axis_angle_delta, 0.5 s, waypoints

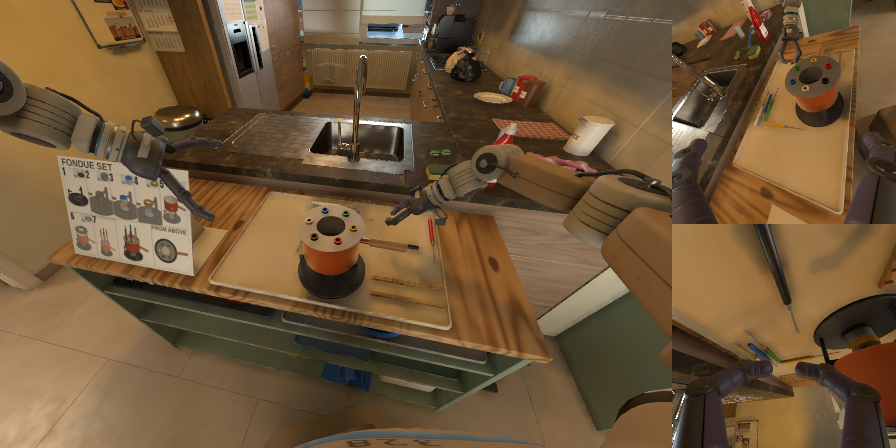R 574 -298 112, 40 52 -75, -71 69 10, 22, tips 0 -20 130, 0 19 131. L 566 124 318, 17 -76 -63, -93 9 -35, 126, tips 0 92 134, 0 -92 135. Base. Head -13 44. Camera 101 -20 588, 70 -17 -69, -23 -97 0

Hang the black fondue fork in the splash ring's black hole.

right position: -3.9 -5.6 -6.9; rotation: -0.22 -0.22 0.95 18.8; gripper: 2.2; thumb: 0.0 0.0 0.0; index: 0.0 0.0 0.0
left position: 0.0 0.0 0.0; rotation: -0.98 0.17 -0.09 0.1; index: 0.0 0.0 0.0
